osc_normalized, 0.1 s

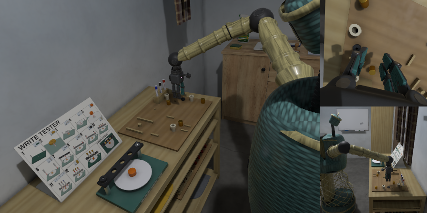R 745 -487 96, 0 1 -100, -5 100 1, 44. Base. Camera 105 595 794, 51 -68 -53, -84 -52 -13

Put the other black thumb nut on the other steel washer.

[0.005, -0.087, -0.023, -0.005, 0.002, 0.029, 0.21, 0.000, 0.000, 0.000]
